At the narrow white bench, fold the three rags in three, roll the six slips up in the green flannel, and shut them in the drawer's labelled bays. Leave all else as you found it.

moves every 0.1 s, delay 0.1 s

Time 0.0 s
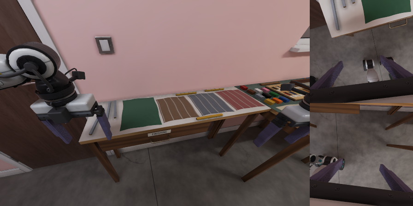C538 R617593306500600500600500510128e638528234 L442582303500600500600500510128e380527264 E494538

hold
E491500
E468501
E436503
E403504
E378505
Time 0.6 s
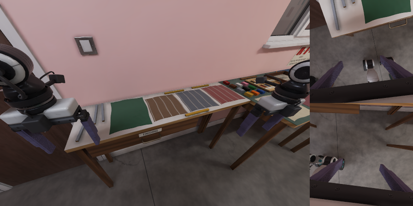C538 R602593325500600500596500526128e635528257 L431582293500600500596500526128e376527243 E485538

E364505
E363505
E376504
E401504
E436502
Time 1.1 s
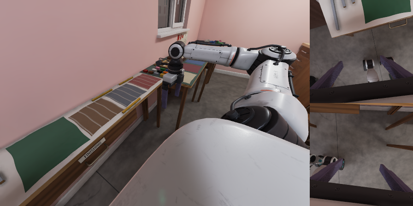C539 R508593368500600500552500585128e579528341 L406581228500600500552500585128e399526154 E442540

hold
hold
hold
hold
hold
hold
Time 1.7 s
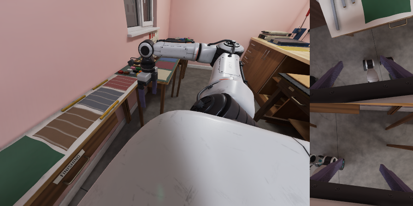C540 R492593368500600500542500591128e565528350 L406581217500600500542500591128e408526143 E435540

hold
B500500497
B501500490
B501500480
L500500501 B502500470
R501500500 B503500461
B503500454
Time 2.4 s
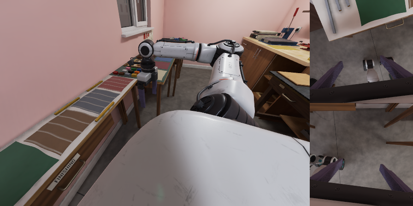C540 R492593368500600500542500591128e567528349 L406581217500600500542500591128e407526145 E435540

R501500500 B504500446
B504500439
L500500501 B504499434
B505499429
R501500501 B505500425
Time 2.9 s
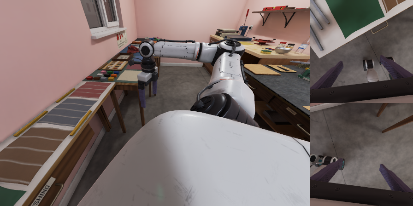C540 R493592368500600500542500591128e566527349 L406581217500600500542500591128e408526143 E435540

B505500422
B505500421
B506500421
B506500421
B505499423
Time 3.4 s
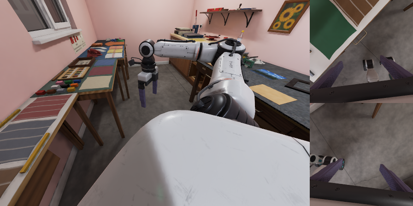C540 R493592369500600500542500591128e569527348 L406581217500600500542500591128e406526147 E435540

B505499426
B505500431
B504500436
R500500499 B504500442
B503500448
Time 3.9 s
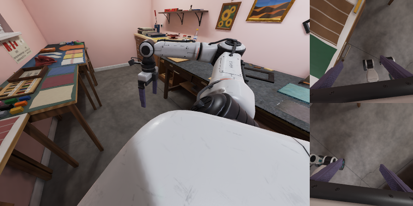C540 R493592369500600500542500591128e568527348 L406581217500600500542500591128e407526146 E435540

B503500456
R499500499 L500500499 B503500465
B502500474
R499500500 B501500483
R499500500 L500500499 B501500493
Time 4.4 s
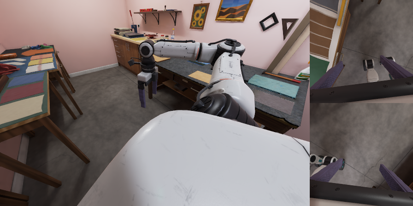C540 R493593368500600500542500591128e566527349 L406581217500600500542500591128e408526143 E435540

B506500499
B517500501
B531500500
B544500500
B553500500
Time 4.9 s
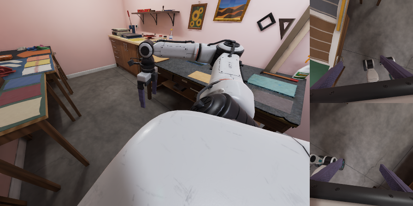C540 R492593368500600500542500591128e565528350 L406581217500600500542500591128e408526143 E435540

B558500500
B559500500
B556500501
B550500501
B541500500
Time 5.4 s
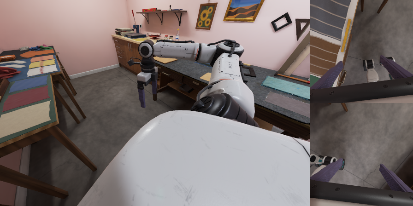C540 R492593368500600500542500591128e565528350 L406581217500600500542500591128e409526143 E435540

R501499500 B528500500
B514500500
B503500502
B500500509
B503500518
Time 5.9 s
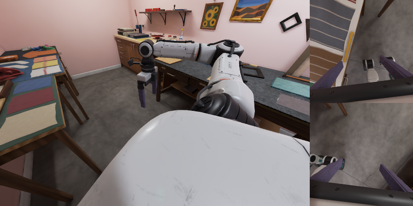C540 R492593368500600500542500591128e565528350 L406581217500600500542500591128e408526143 E435540

B507500526
B510500534
R499500499 L500500499 B512500543
B514500550
R499500500 B515501556
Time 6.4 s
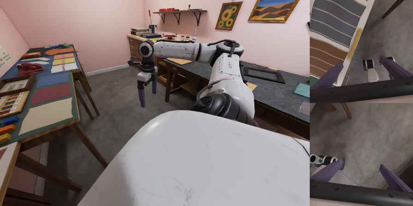C540 R492593368500600500542500591128e565528350 L406581217500600500542500591128e408526143 E435540

B516501562
R499500500 L500500499 B517501568
B518501572
B520502576
B520502578
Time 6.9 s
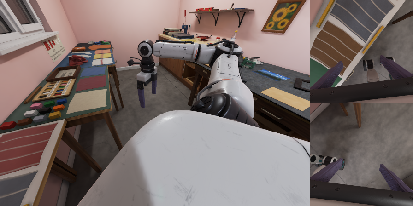C540 R492593368500600500542500591128e565529350 L406581216500600500542500591128e409526142 E435540

B520501580
B521501581
R500500500 B521501580
B520502579
B520502577
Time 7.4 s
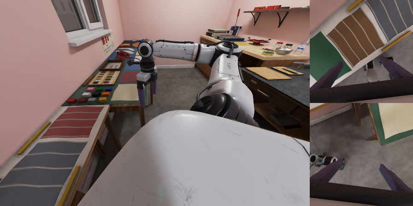C540 R492593368500600500542500591128e560529352 L406581216500600500542500591128e410526139 E435540

B519501574
B518501569
B516501564
B515501559
B514501553
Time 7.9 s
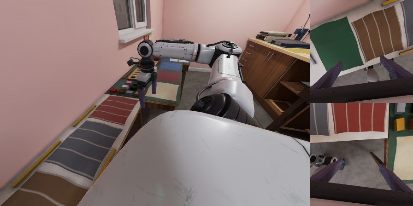C540 R492593368500600500542500591128e561529352 L406581216500600500542500591128e410526140 E435540

R501500500 B512501546
B509500538
B507500530
L501499501 B506500522
L500500501 B504500513
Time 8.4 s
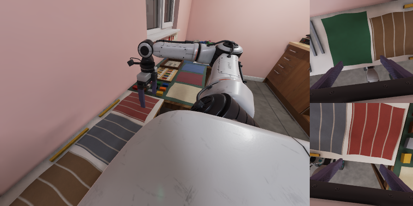C540 R492593368500600500542500591128e565528350 L406581216500600500542500591128e409526142 E435540

R501500500 L500500501
hold
hold
hold
hold
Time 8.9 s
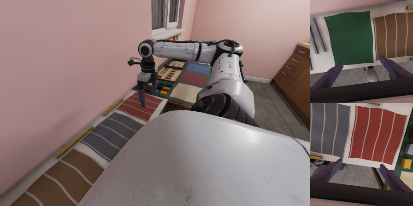C540 R492593368500600500542500591128e565528350 L406581217500600500542500591128e408526143 E435540

E509502
E531506
E562512
E594518
E621522
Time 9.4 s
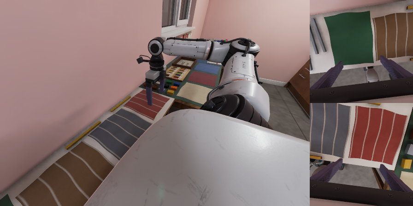C541 R515592368500600500556500583128e584527338 L406580233500600500556500583128e396526159 E444542

E638525
E643526
E635525
E616522
E587516
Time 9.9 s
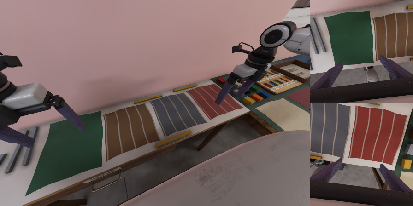C549 R604589324500600500597500524128e635524256 L432578296500600500597500524128e376523248 E486549

E552510
hold
hold
hold
hold
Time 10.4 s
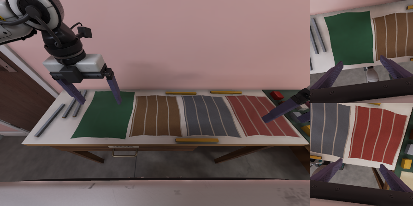C552 R624588298500600500600500500128e638523224 L450577312500600500600500500128e384522278 E500552

hold
hold
R480504500500500500460 L516506507500500500460
R461508501500500500460 L532512515500500500460
R454510502500500500460 L538515518500500500460
R454509501 L537515517
